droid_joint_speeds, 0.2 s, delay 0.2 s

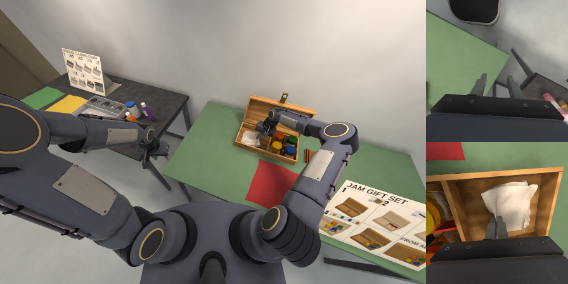R joints 34 65 35 67 -50 56 33, 599 -298 46, 7 17 -98, 38 91 18, 3. L joints -22 16 -28 126 -23 33 13, 371 243 192, 12 0 -99, 0 100 0, 45. Torso joints 585. Base. Head 0 55. Camera 45 -1 788, 57 0 -82, 0 -100 0

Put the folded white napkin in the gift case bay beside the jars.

[-0.13, 0.05, -0.06, -0.08, -0.19, 0.18, 0.16, 0.85, 0.00, 0.00, 0.00, 0.00, 0.00, 0.00, 0.00, 0.59, 0.000, 0.000, 0.000, 0.00, 0.00, 0.00]
